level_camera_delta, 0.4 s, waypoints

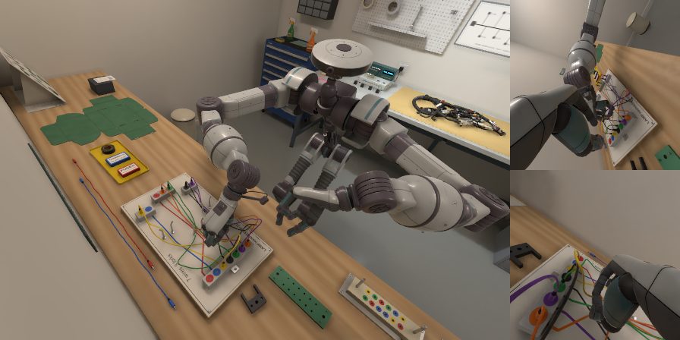R -50 722 426, -3 100 -3, -69 -4 -73, 0, tips 24 50 133, 29 65 135, 9 55 80. L 153 552 383, -48 79 -37, 72 13 -68, 10, tips 22 -36 153, 23 -79 155, 9 -54 93. Base. Camera 777, 7 67 74, 99 -11 0

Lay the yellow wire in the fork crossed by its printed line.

R500501500500500500523t500478501i496523500m500499513 L500500500500500500501t500500500i500500500m500500500 B500500500
